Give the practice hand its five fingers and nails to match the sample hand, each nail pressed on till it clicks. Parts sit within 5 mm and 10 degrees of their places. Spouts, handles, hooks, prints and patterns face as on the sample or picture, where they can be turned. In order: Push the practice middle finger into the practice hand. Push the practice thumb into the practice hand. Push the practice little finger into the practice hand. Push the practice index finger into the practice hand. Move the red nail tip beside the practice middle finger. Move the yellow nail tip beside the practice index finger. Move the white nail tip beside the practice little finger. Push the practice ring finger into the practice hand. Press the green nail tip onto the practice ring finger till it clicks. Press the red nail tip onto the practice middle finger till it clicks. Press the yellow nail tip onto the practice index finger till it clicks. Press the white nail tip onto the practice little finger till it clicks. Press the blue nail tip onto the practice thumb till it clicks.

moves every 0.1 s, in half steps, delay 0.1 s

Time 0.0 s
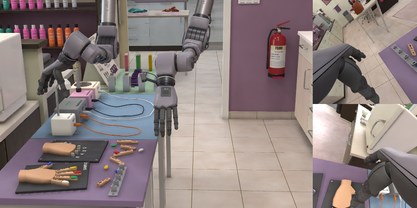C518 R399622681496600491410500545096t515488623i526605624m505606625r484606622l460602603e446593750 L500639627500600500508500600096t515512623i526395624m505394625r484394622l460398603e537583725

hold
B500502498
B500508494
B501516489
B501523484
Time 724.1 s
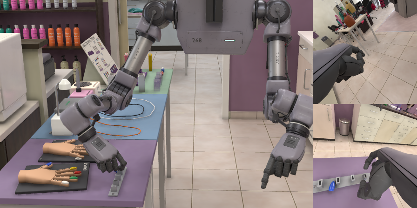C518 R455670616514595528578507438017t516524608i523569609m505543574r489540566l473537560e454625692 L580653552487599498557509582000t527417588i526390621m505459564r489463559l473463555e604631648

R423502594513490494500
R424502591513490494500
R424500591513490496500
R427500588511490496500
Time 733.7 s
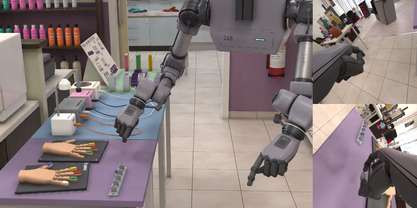C518 R465672682467594510466498406010t515527609i522562609m505544564r488542558l472539552e517622776 L574653553488599501576509564000t527417588i526390621m505459564r489463559l473463555e621631640

R500502500502500506500
R502504499504500513500
R504506499505502522500
R504508501507502527500
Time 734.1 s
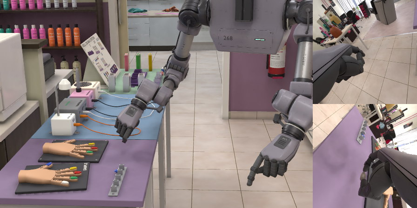C518 R464673682458590513465497406010t515527609i522562609m505544564r488542558l472539552e525626773 L574653553488599501576509564000t527417588i526390621m505459564r489463559l473463555e621631640

R504508501508502531500
R502508499508504531500
R504508499508504531500
R504508501507504529500t502505498i500496499
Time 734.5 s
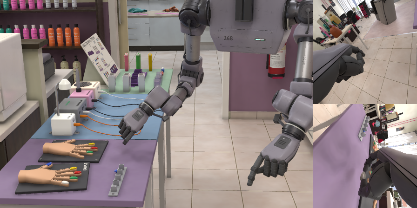C518 R464674682439577519464495407010t515527609i522562609m505544564r488542558l472539552e540630766 L574653553488599501576509564000t527417588i526390621m505459564r489463559l473463555e621631640

R503508501508504531500
R503508501508504531500
R502508499508504531500
R502508499505504530500
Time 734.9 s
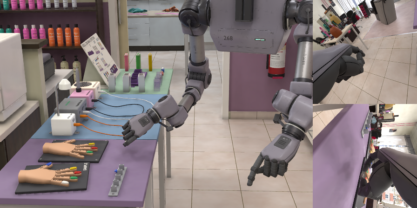C518 R465675683424560525462492408010t516528609i522562610m505544564r488542558l472539552e546632763 L574653553488599501576509564000t527417588i526390621m505459564r489463559l473463555e621631640

R502508499506504532500
R502508499506504532500
R504510499505504530500
R502510499505504528500
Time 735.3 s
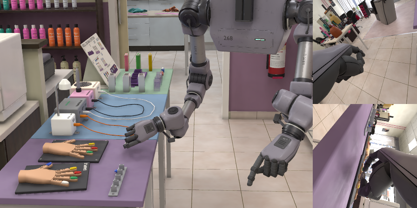C518 R465676683414540530462487409010t516528609i522562610m505544564r488542558l472539552e547633760 L574653553488599501576509564000t527417588i526390621m505459564r489463559l473463555e621631640

R502508499502504520500
R500508500502502514500
R501512502502500508500
R500514500501500504500
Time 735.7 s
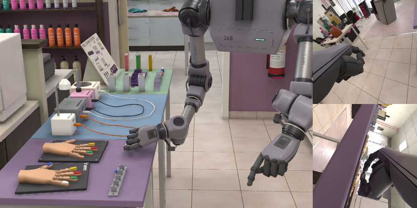C518 R465678683410529533462484409010t516528609i522562610m505544564r488542558l472539552e545634758 L574653553488599501576509564000t527417588i526390621m505459564r489463559l473463555e621631640

R500516500
R500516500
hold
hold
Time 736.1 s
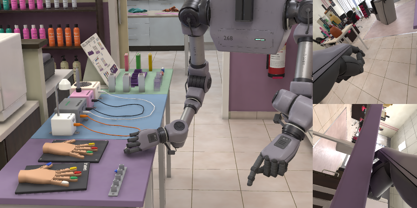C518 R465681683410528533462484409010t516528609i522562610m505544564r488542558l472539552e545634757 L574653553488599501576509564000t527417588i526390621m505459564r489463559l473463555e621631640

hold
R504504499
R506504500
hold
hold
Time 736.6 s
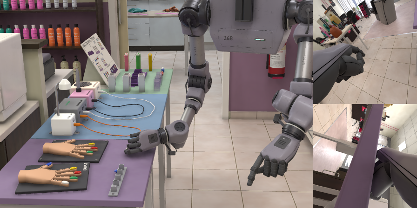C518 R466681683410528533462484409010t516528609i522562610m505544564r488542558l472539552e545634757 L574653553488599501576509564000t527417588i526390621m505459564r489463559l473463555e621631640

hold
R504502499
R506504498
R504504499
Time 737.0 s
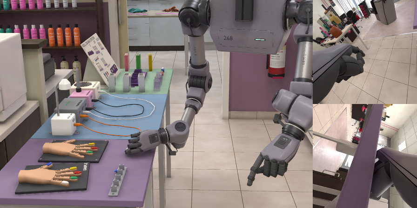C518 R467682683410528533462484409010t516528609i522562610m505544564r488542558l472539552e546634756 L574653553488599501576509564000t527417588i526390621m505459564r489463559l473463555e621631640

hold
hold
R504502501
R506502500
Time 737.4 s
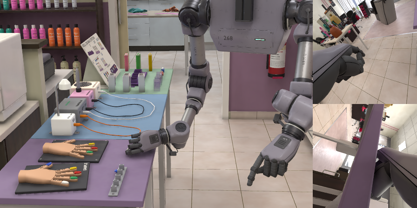C518 R467682683410528533462484409010t515528608i522562610m505544564r488542558l472539552e546634756 L574653553488599501576509564000t527417588i526390621m505459564r489463559l473463555e621631640

R506502500
R504500501
R504500499
R502500499
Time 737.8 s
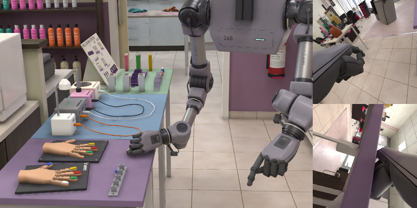C518 R468682683410528533462484409010t516528608i522562610m505544564r488542558l472539552e547634756 L574653553488599501576509564000t527417588i526390621m505459564r489463559l473463555e621631640

hold
hold
Rt500502500i500497499
Rt499500500i500499500
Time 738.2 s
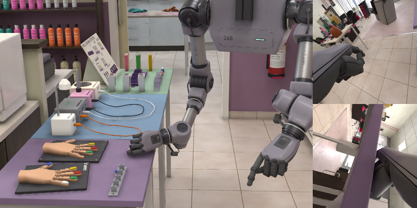C518 R468682683410528533462484409010t516528609i522562610m505544564r488542558l472539552e547634756 L574653553488599501576509564000t527417588i526390621m505459564r489463559l473463555e621631640

Rt500499500i500501500
hold
Rt500498500i500502500
Rt500496500i500506500m500499505r500499504l500499503
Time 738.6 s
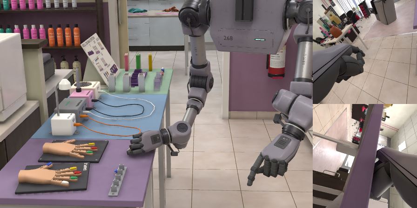C518 R468682683410528533462484409012t515527609i522563610m505544564r488542558l472539552e547634756 L574653553488599501576509564000t527417588i526390621m505459564r489463559l473463555e621631640

Rt500496500i501506500m500500506r500499505l500499505
Rt500498500m500500506r500499505
Rm500500505r500499504l500499504
Rm500499504r500499503l500499503
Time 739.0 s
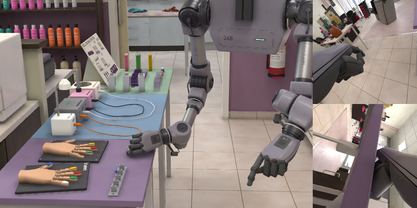C518 R468682683410528533462484409018t515523609i523569610m505544571r489541564l473538557e547634756 L574653553488599501576509564000t527417588i526390621m505459564r489463559l473463555e621631640

Rm500500503
Rr500500501
Rr500500501
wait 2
R506500500
R512496498
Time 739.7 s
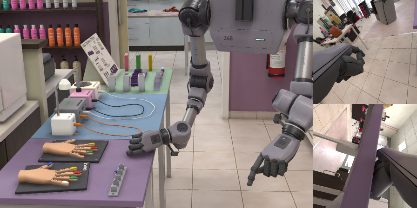C518 R468682683410528533462484409018t515523609i523569610m505544574r489540566l473537559e547634756 L574653553488599501576509564000t527417588i526390621m505459564r489463559l473463555e621631640

R514488498499500496500
R510480499500500494500
R504474501499500492500
R503474501498500488500
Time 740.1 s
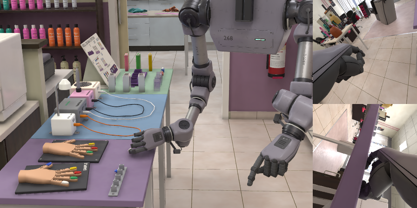C518 R471679682411532533461485409018t515523609i523569610m505544574r489540566l473537559e551633758 L574653553488599501576509564000t527417588i526390621m505459564r489463559l473463555e621631640

R500480500497498484500
R498488501496496482500
R494494502498496480500
R492496502498496480500
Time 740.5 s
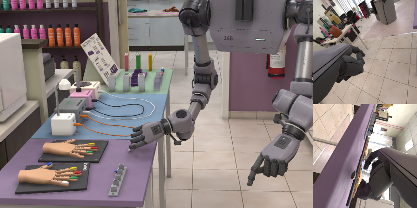C518 R471676683415543530461488409018t515523609i523569610m505544574r489540566l473537559e552632760 L574653553488599501576509564000t527417588i526390621m505459564r489463559l473463555e621631640

R492496501495496478500
R492498502495496478500
R492498502496496480500
R492496502496496480500
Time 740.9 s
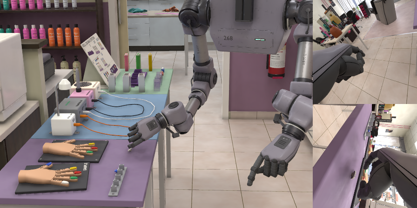C518 R469676683422557526463492408018t515523609i523569610m505544574r489540566l473537559e551631762 L574653553487599501576509564000t527417588i526390621m505459564r489463559l473463555e621631640

R492496501495496478500
R492496501495496478500
R492498502495498478500
R494498502495498478500
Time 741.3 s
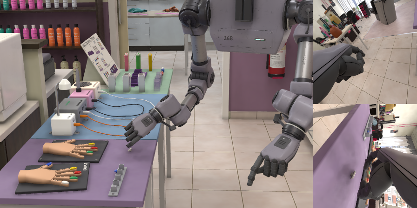C518 R468675683432570521465494407018t515523609i523569610m505544574r489540566l473537559e547631765 L574653553487599501576509564000t527417588i526390621m505459564r489463559l473463555e621631640

R494496502496496480500
R492496502495498478500
R492498501493498479500
R492498501493498479500
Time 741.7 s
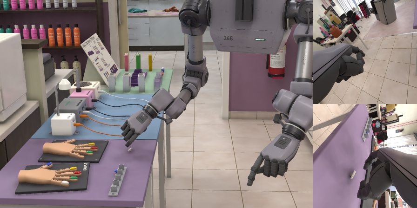C518 R467675683444581517466496406018t515523609i523569610m505544574r489540566l473537559e539629768 L574653553488599501576509564000t527417588i526390621m505459564r489463559l473463555e621631640

R492498502495498478500
R492496502495498478500
R492496502495498478500
R492498502493498479500
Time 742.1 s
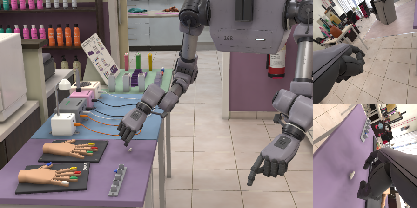C518 R466675683457590512467497406018t515523609i523569610m505544574r489540566l473537559e526625774 L574653553488599501576509564000t527417588i526390621m505459564r489463559l473463555e621631640

R492498502493498479500
R492498501493498479500
R492498501493498479500
R492498502493498479500
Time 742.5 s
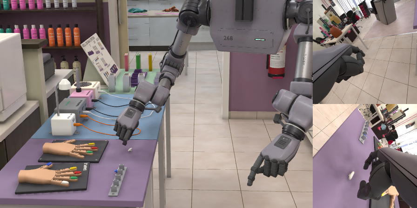C518 R464675684472596507468498405018t515523609i523569610m505544574r489540566l473537559e510617779 L574653553487599501576509564000t527417588i526390621m505459564r489463559l473463555e621631640

R492496502495500478500
R492496502495500478500
R492498501493498479500
R492500502493498479500
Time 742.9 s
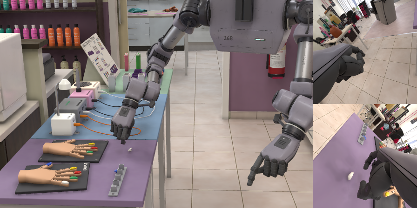C518 R463674684487599503468499405018t515523609i523569610m505544574r489540566l473537559e495605782 L574653553487599501576509564000t527417588i526390621m505459564r489463559l473463555e621631640

R494498502494500481500
R496498499496502487500
R497498499498500492500
R500500500
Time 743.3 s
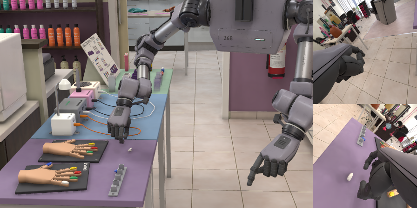C518 R463674684499600499468499405018t515523609i523569610m505544574r489540566l473537559e486597782 L574653553487599501576509564000t527417588i526390621m505459564r489463559l473463555e621631640

hold
hold
hold
hold
R503500501500512500500t500504500i499496500
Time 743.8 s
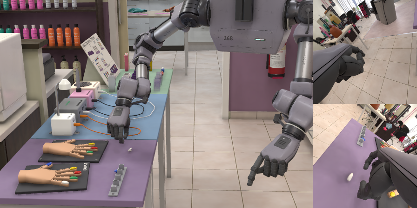C518 R463674684500600499469499405018t515523609i523569610m505544574r489540566l473537559e486597782 L574653553488599501576509564000t527417588i526390621m505459564r489463559l473463555e621631640

R505502503500528500500t500505500i499495500
R509502501498544501500
R509500501498558501500t500498499i500499499
R509500503500568500500t501501499i500497498m500500499r500500499l500500499
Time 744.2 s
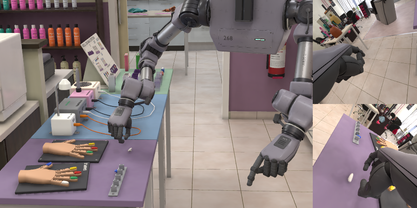C518 R464674684500600498446498416011t515528609i522564610m505544574r489540566l473537559e500609782 L574653553488599501576509564000t527417588i526390621m505459564r489463559l473463555e621631640

R511500503500574500500t500498500i500500499m500499500r500501500l500500501
R513500502500576500500t500502501i500500501r500500501l500500501
R514502504502576499500t500501500i500499500r500500499l500501500
R513502502503576501500t500501500i500501501r500499500l500501500
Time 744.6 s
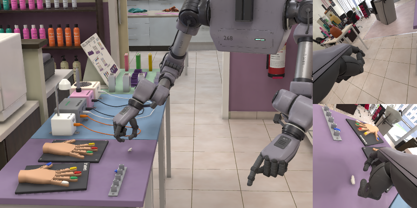C518 R466674685500600498409499458011t516527609i522564609m505543574r489540566l473537560e525628770 L574653553488599501576509564000t527417588i526390621m505459564r489463559l473463555e621631640

R513500502503576501500t500501500i500501500m500501500l500500501
R513502502502576499500r500500501l500499500
R513502500500574500500
R511504501503566501500
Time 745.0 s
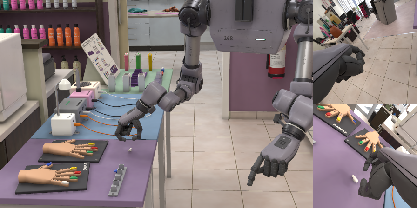C518 R469675686499600499401499514010t516528609i522564609m505544574r489540566l473537560e539637750 L574653553488599501576509564000t527417588i526390621m505459564r489463559l473463555e621631640

R509510501502556499500
R506516500502542499500
R503520501502526499500
R503514501
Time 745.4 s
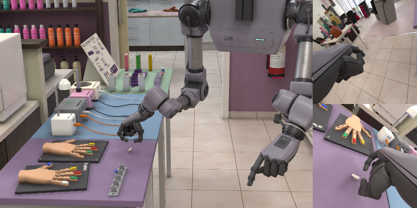C518 R471677686498600500413499550010t516528609i522564609m505544574r489540566l473537559e540639740 L574653553488599501576509564000t527417588i526390621m505459564r489463559l473463555e621631640

R500504500500502500500
R500500500
hold
R498500501501500502500
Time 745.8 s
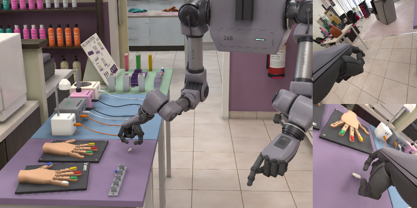C518 R471678686498600500415499552010t516528609i522564609m505544574r489540566l473537559e540639740 L574653553488599501576509564000t527417588i526390621m505459564r489463559l473463555e621631640

R490500501503504510500
R482502502507506521500
R474502504510508526500
R475502506511508528500
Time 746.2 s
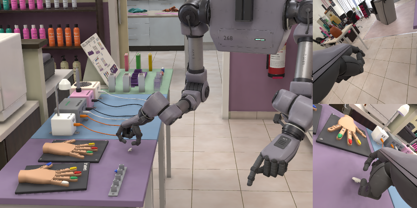C518 R467678687486599505418486555010t516528609i522564609m505544574r489540566l473537559e540640738 L574653553488599501576509564000t527417588i526390621m505459564r489463559l473463555e621631640

R480506502509506520500
R490514501504504511500
R497516499
R504512499
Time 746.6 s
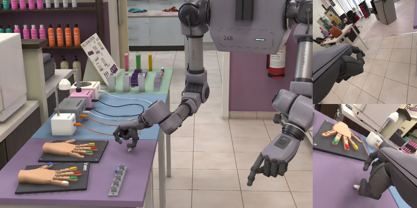C518 R464681687476597509422475557010t516528609i522564609m505544574r489540566l473537559e540640736 L574653553488599501576509564000t527417588i526390621m505459564r489463559l473463555e621631640

R506506498
R508504498
R508502498
R508502498
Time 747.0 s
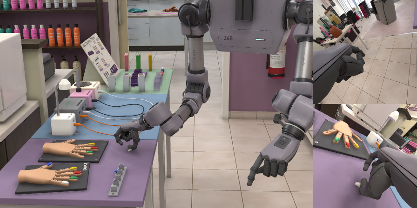C518 R465681687476597509422475557009t516530608i522564609m505544574r489540566l473537559e542640736 L574653553488599501576509564000t527417588i526390621m505459564r489463559l473463555e621631640

hold
hold
hold
R500498500
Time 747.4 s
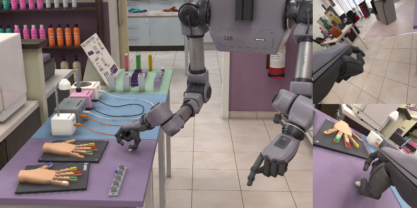C518 R466681686476597509422475557009t516529608i522564609m505544574r489540566l473537559e542640736 L574653553488599501576509564000t527417588i526390621m505459564r489463559l473463555e621631640

R502494499t499498501
R504492499499500496500t500499500
R510490497497500490500
R516490497494500481500
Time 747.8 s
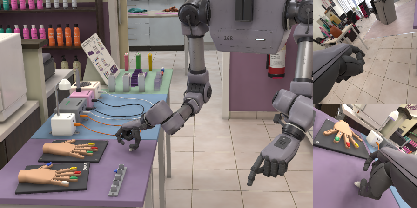C518 R467680686479598508421478557011t515528608i522564609m505544574r489540566l473537559e543640736 L574653553488599501576509564000t527417588i526390621m505459564r489463559l473463555e621631640

R523492495490500474500
R523494495490500476500
R520494496493500479500
R511496496496500487500
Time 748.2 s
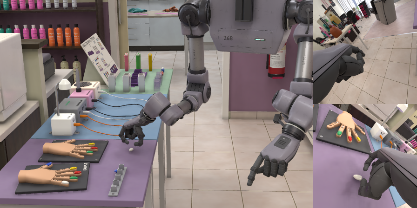C518 R473678685497600501419497558011t516528608i522564609m505544574r489540566l473537559e542640736 L574653553488599501576509564000t527417588i526390621m505459564r489463559l473463555e621631640

hold
hold
hold
hold
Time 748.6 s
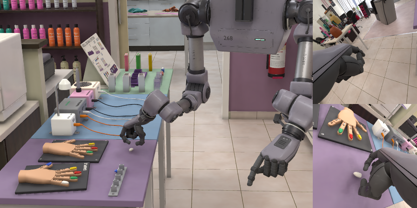C518 R473678685499600500419499558011t516528608i522564609m505544574r489540566l473537559e541640736 L574653553488599501576509564000t527417588i526390621m505459564r489463559l473463555e621631640

hold
hold
hold
hold
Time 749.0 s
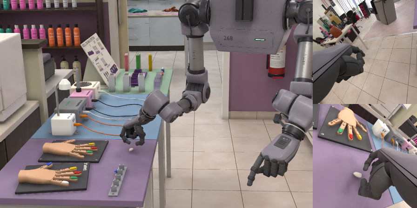C518 R473678685499600501419499558011t516528608i522564609m505544574r489540566l473537559e541640736 L574653553488599501576509564000t527417588i526390621m505459564r489463559l473463555e621631640

hold
hold
hold
hold
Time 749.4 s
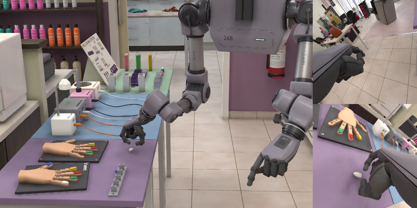C518 R473678685499600501419499558011t516528608i522564609m505544574r489540566l473537559e541640736 L574653553488599501576509564000t527417588i526390621m505459564r489463559l473463555e621631640

hold
hold
R492510501500492500500
R485520500500484500500
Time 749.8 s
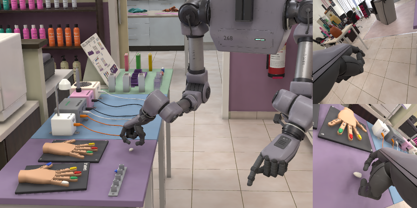C518 R472679684499600500417499556011t516528608i522564609m505544574r489540566l473537559e541640737 L574653553488599501576509564000t527417588i526390621m505459564r489463559l473463555e621631640

R488524502500488500500
R494522502
R500512500
hold
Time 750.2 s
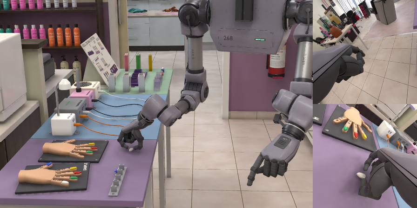C518 R471683685499600500414499552011t516528608i522564609m505544574r489540566l473537559e540640739 L574653553488599501576509564000t527417588i526390621m505459564r489463559l473463555e621631640

R500500500
hold
Rt500502500i500498500
Rt500505500i500495500
hold
Ri500495500
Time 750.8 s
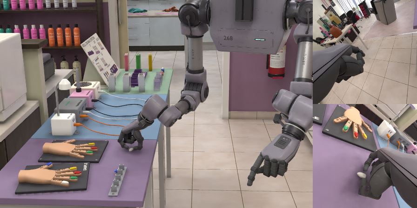C518 R471683685499600500414499552006t516531608i522561610m505544574r489540566l473537559e540640739 L574653553488599501576509564000t527417588i526390621m505459564r489463559l473463555e621631640

Rt500502500i500495500
Rt500502500
Rt500503500
Rt500500499i500499499
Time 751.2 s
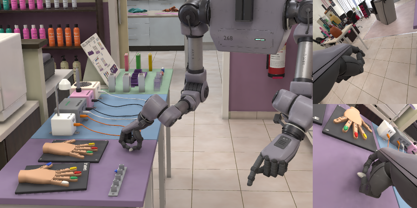C518 R471683685499600500414499552001t516534609i522557610m505544574r489540566l473537559e540640739 L574653553488599501576509564000t527417588i526390621m505459564r489463559l473463555e621631640

Rt501502498i500496498m500500498r500500497l500501499
Rt501503498m500500497l500500497
Rt501504498i500495498m500500497r500500497
Rt500505498m500500497r500500497l500500498
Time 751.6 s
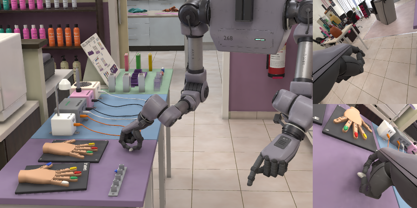C518 R471683685499600500414499552002t516533608i522556610m505544572r489540564l473537557e540640739 L574653553488599501576509564000t527417588i526390621m505459564r489463559l473463555e621631640

Rm500500497r500500497l500500498
Rm500500497r500500497l500500498
Rm500500497r500500497l500500498
R500498500
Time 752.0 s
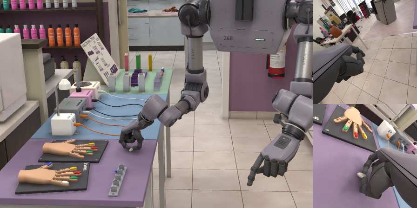C518 R471683685499600500414499552002t515533608i522556610m505544568r489540560l473537555e540640739 L574653553488599501576509564000t527417588i526390621m505459564r489463559l473463555e621631640

R500486500m500500497r500501498l500501498
R497472499500498500500
R491462497500490500500
R482462495500478500500r500502499l500501499
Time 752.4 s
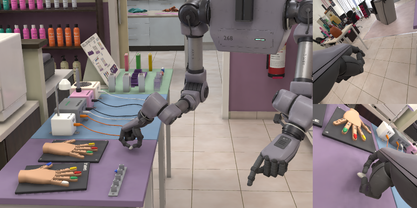C518 R470679684499600500414499550002t515533608i522556610m505544565r488541558l473538553e539640739 L574653553488599501576509564000t527417588i526390621m505459564r489463559l473463555e621631640

R466476492500462500500
R450488489501448502500
R445496486501442502500
R445498484500438500500
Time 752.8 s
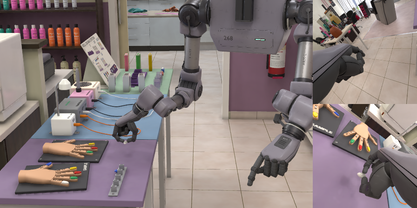C518 R462675682498600501402498521002t515533608i522556610m505544565r488543557l472539552e528637748 L574653553487599501576509564000t527417588i526390621m505459564r489463559l473463555e621631640

R443496485498436501500
R443496485498436501500
R443496485500438500500
R443496485500438500500
